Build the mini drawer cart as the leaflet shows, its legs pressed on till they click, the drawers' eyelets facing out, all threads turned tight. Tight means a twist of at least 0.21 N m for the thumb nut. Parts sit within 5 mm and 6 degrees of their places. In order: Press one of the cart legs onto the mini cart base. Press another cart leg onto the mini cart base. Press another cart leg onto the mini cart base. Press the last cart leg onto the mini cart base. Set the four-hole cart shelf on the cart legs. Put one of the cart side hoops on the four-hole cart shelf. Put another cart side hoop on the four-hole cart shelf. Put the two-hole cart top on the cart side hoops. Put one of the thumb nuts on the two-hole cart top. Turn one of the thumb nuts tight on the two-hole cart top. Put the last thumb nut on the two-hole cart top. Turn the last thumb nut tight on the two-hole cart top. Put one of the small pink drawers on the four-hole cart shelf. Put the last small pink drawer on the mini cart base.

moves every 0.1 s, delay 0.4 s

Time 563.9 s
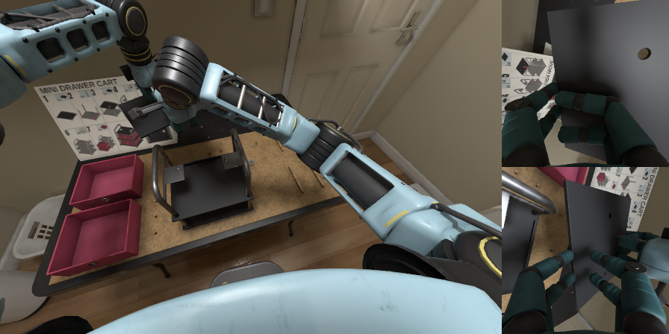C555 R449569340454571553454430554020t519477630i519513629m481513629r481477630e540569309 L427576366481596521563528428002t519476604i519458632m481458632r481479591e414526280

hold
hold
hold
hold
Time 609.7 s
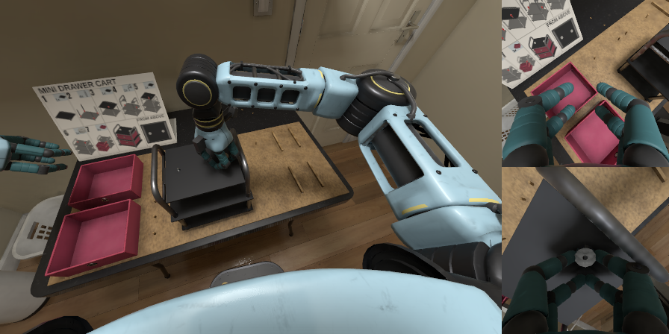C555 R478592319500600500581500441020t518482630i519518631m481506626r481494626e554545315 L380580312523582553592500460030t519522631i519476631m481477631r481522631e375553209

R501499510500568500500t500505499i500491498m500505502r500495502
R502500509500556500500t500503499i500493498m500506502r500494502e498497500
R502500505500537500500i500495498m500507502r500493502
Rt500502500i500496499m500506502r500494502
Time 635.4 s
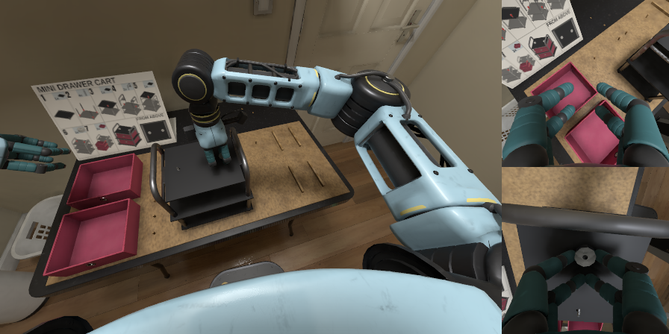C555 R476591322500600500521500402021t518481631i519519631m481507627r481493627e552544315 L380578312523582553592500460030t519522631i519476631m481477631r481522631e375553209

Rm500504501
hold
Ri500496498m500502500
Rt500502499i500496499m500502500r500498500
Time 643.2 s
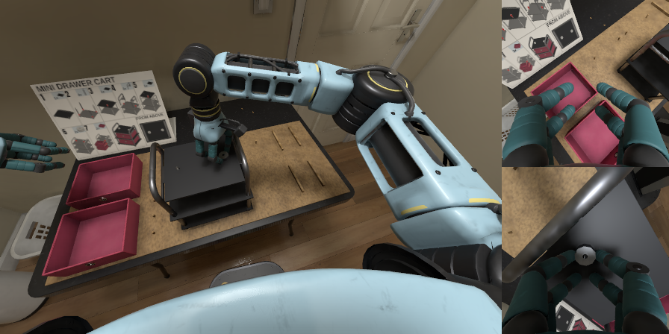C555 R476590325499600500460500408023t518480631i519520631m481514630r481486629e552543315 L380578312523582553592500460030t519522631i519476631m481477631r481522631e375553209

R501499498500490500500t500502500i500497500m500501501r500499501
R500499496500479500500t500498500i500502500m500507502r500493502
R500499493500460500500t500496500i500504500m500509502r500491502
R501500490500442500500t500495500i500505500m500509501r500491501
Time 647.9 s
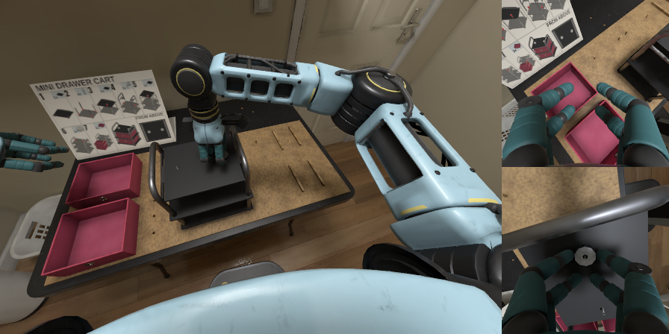C555 R476590321500600500524500403032t519476631i519524632m481515628r481485628e552544315 L380578312523582553592500460030t519522631i519476631m481477631r481522631e375553209

Rm500503501r500497501e502498500
hold
hold
Rm500501500
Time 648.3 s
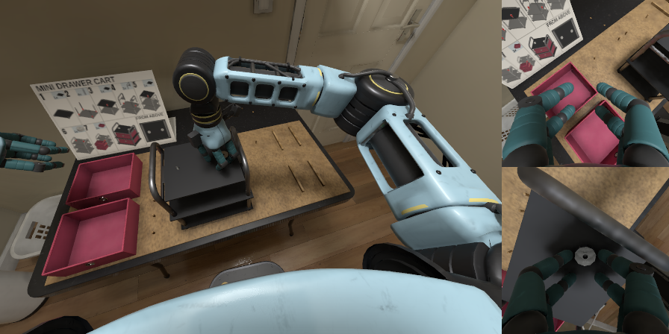C555 R478591319500600500582500443033t519476631i519525632m481522630r481478630e554545315 L380578312523582553592500460030t519522631i519476631m481477631r481522631e375553209

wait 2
Rt500505500i500494499m500496500r500505500
hold
Rt500505500m500496500r500505500
Rt500501500i500498500m500499500r500502500
Rt500506498i500490497m500492498r500508497
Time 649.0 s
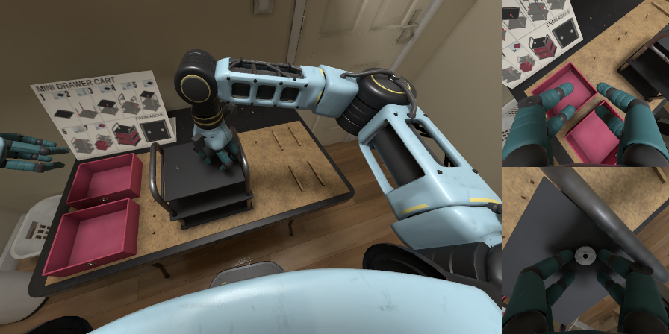C555 R478590318500600500586500449033t519476631i519525632m481524631r481476631e554545315 L380578312523582553592500460030t519522631i519476631m481477631r481522631e375553209

Rt500511496i500483494m500485495r500515494
Rt500513495i500480492m500482493r500518493
hold
R500499501500511501500t500510497i500483495m500496499r500504499
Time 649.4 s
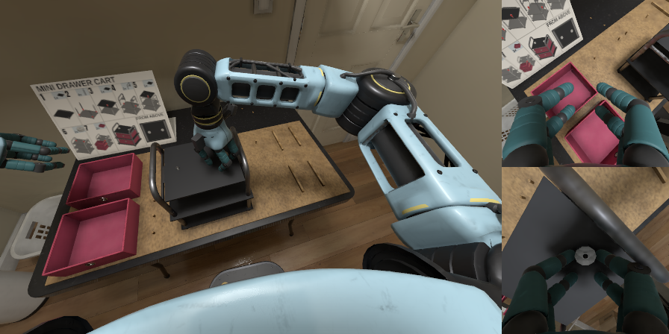C555 R478590318500600500586500449025t519480631i519521631m481520631r481482631e554545315 L380578312523582553592500460030t519522631i519476631m481477631r481522631e375553209

R498499503500530501500t500505499i500492498m500506503r500494503
R496499506500550500500t500504499i500493498m500507503r500493503
R495499508500565500500t500504499i500493498
R496500510500572500500e494496499
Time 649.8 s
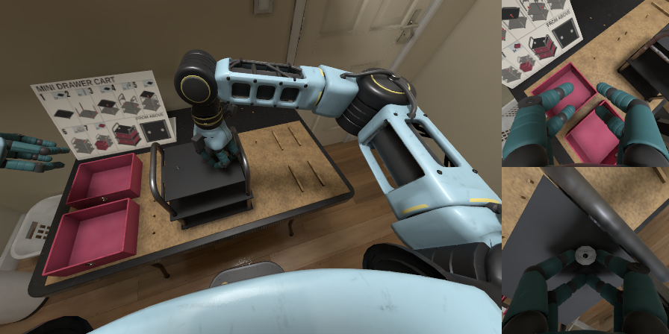C555 R478590318500600500585500447022t518481630i519519631m481507626r481494626e554545315 L380578312523582553592500460030t519522631i519476631m481477631r481522631e375553209

R498500511500576500500
R500499510500571500500t500506499i500491498m500499500r500501500
R502499509500563500500t500507498i500489497m500497499r500503499
R502499506500546500500t500509498i500487496m500495498r500505498
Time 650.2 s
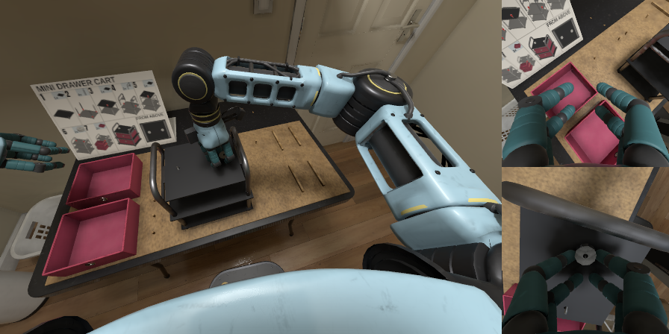C555 R477590321500600500540500408023t518481631i519520631m481513629r481488629e553545315 L380578312523582553592500460030t519522631i519476631m481477631r481522631e375553209

R502499503501528500500t501508498i500489496m500497499r500503499
R502499501t501506498i500491497m500501500r500499500
Rt501504499i500493498m500504502r500496502
Rt500503499i500495499m500506502r500494502
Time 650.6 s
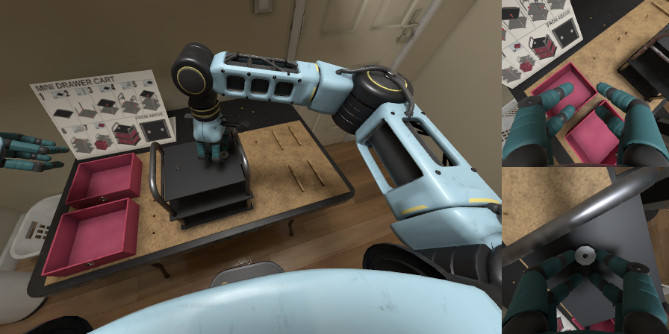C555 R476590324500600500471500404022t518481631i519519631m481512628r481490628e552543314 L380578312523582553592500460030t519522631i519476631m481477631r481522631e375553209

Ri500496499m500505502r500494502
Rt500503499m500504501
hold
R501500499500499500500m500500499r500501500
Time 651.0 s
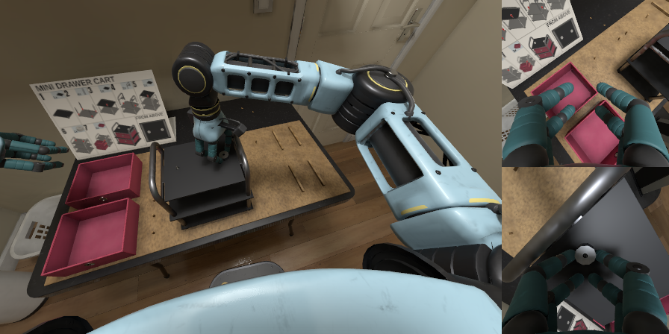C555 R476590325500600500460500408023t519480631i519520631m481513629r481488629e552543314 L380578312523582553592500460030t519522631i519476631m481477631r481522631e375553209

R501500497500491500500t500501500i500498500m500499500r500501500
R500500496500479500500t500499500i500501500m500500499r500500499
R500499492500459500500t500497500i500503500m500503500r500497500e499500500
R501500490500442500500t500495500i500505500m500505500r500495500
R502499488500430500500t500496500
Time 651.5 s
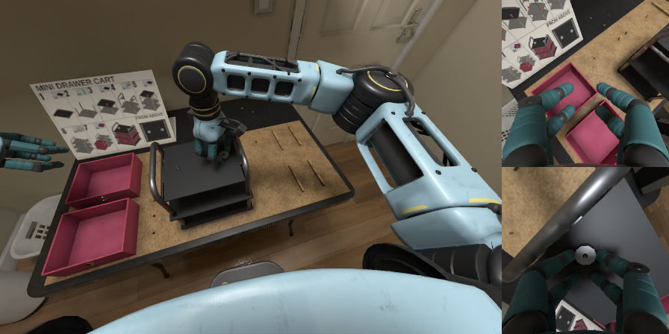C555 R476590325500600500461500408024t519480631i519520631m481516630r481485630e552543314 L380578312523582553592500460030t519522631i519476631m481477631r481522631e375553209

R504500487500425500500t500498500i500502500m500505501r500494501e504501500
R506499488500423500500m500504501r500495501
R508500489500426500500r500495501
R507499493500445500500m500502501
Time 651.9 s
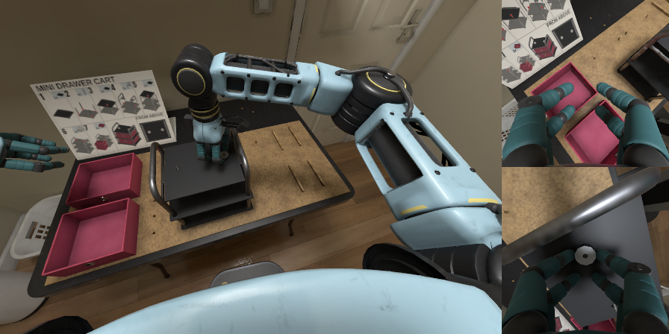C555 R476590323500600500504500400031t519476631i519523632m481519630r481483630e552544315 L380578312523582553592500460030t519522631i519476631m481477631r481522631e375553209

hold
hold
Rm500501500
hold
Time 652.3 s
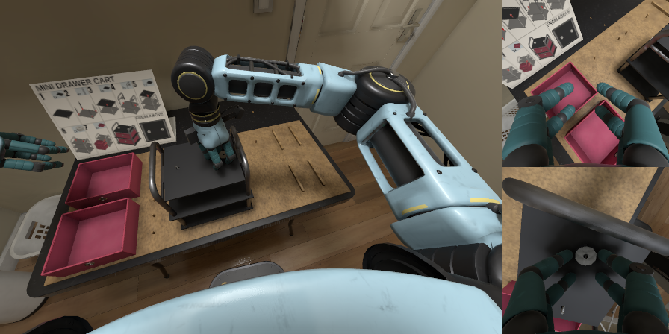C555 R478590319500600500575500434033t519475631i519525632m481523631r481477631e554544315 L380577312523582553592500460030t519522631i519476631m481477631r481522631e375553210

hold
Rt500505500i500494500m500495500r500504500
Rm500495500
Rt500505500r500504500
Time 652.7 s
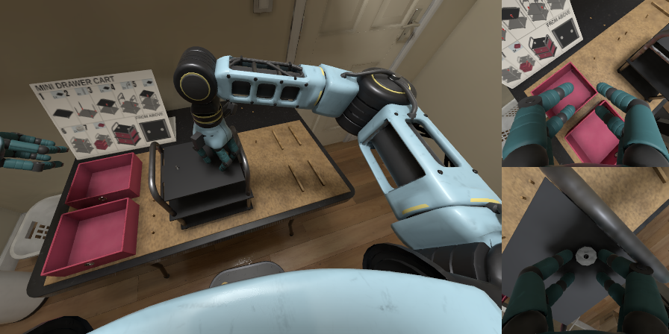C555 R478589319500600500586500449033t519475631i519525632m481524631r481476631e554545315 L380577312523582553592500460030t519522631i519476631m481477631r481522631e375553210

Rt500502499i500496498m500498499
R501500500500503500500t500506498i500489496m500491497r500509497
R499500501500520500500t500511496i500481493m500484494r500516494
R497499504500540500500t500513495i500478491m500481492r500519492e494498500
R495499507500559500500t500515495i500477491m500484494r500516494e493494499
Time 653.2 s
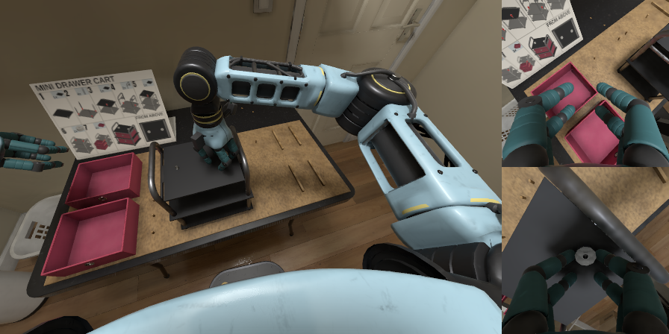C555 R478589319500600500586500449024t519480631i519521632m481520631r481480631e554545315 L380577312523582553592500460030t519522631i519476631m481477631r481522631e375553210

R495499509500569500500t500513496i500480493m500493498r500507498
R497499510500574500500t500510497i500484494m500499500r500501500
R499499511500575500500t500507498i500488496m500502501r500498501
R501499510500567500500t500505499i500490497m500505502r500495502
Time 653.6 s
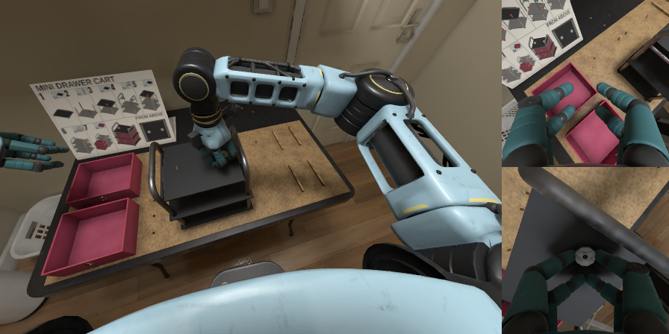C555 R477590320500600500565500424020t518482630i519519631m481506626r481494626e553545315 L380578312523582553592500460030t519522631i519476631m481477631r481522631e375553209

R502499508501556500500t500504499i500492498m500506502r500494502
R502499505501537500500t500503499i500494498m500507502r500493502
Rt500502500i500495499m500506502r500494502
Ri500496499m500505502r500495502
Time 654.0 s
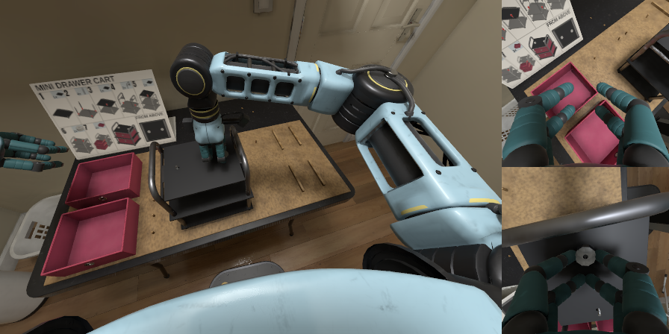C555 R476590323500600500491500400021t518481631i519519631m481508627r481492627e552543314 L380577312523582553592500460030t519522631i519476631m481477631r481522631e375553210

Rt500504499i500494498m500501501r500499501
Ri500493498
Rt500503499i500494499m500500499r500500499
R501500499500499501500t500502499i500496499m500501500r500499500
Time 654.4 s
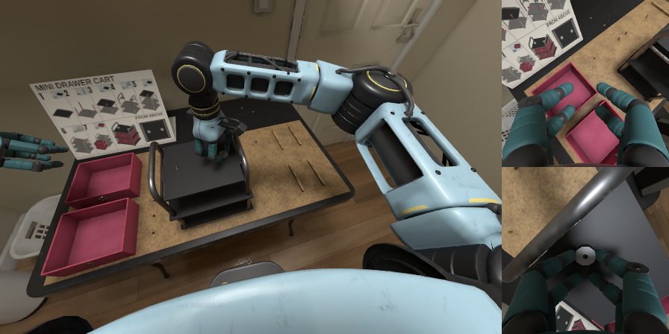C555 R476589325500600500461500408023t518481631i519519631m481515630r481485630e552543314 L380577312523582553592500460030t519522631i519476631m481477631r481522631e375553210

R501500497500491501500t500501500i500499500m500501500r500499500e501496500
R500500496500479500500t500499500i500501500
R500499492500459500500t500497500i500503499m500503500r500497500
R500500489500442500500t500495500i500505500m500506501r500494501
R502499488500430500500
R504499488500425500500i500503500m500505500r500495500e503502500
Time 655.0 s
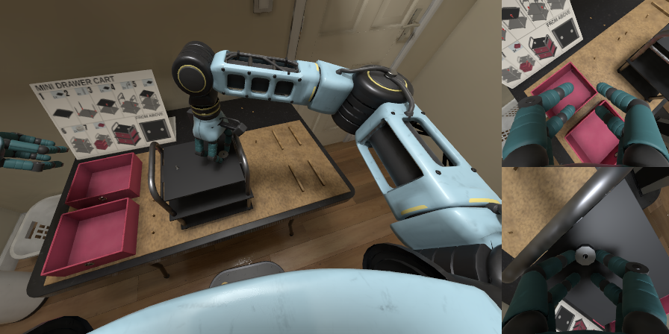C555 R476590324500600500464500407023t518480631i519520632m481515630r481484630e552543314 L380577312523582553592500460030t519522631i519476631m481477631r481522631e375553210

R507499488500423500500i500501500m500504500r500496500e505502501
R508500489500426500500e507502501 Le499498501
R507499492500445500500m500503501r500498501
hold
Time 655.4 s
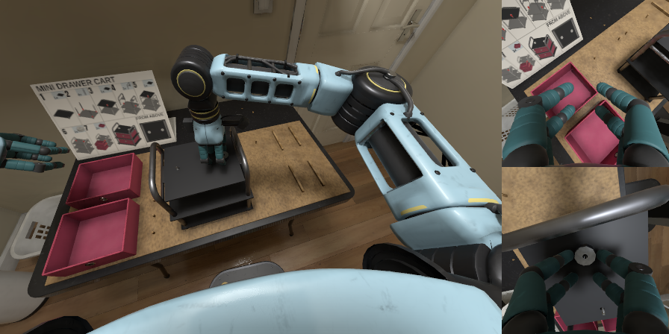C555 R476590321500600500524500403032t518476631i519524631m481520630r481480630e553544315 L380578312523582553592500460030t519522631i519476631m481477631r481522631e375553209

R503499498r500499501
hold
hold
hold
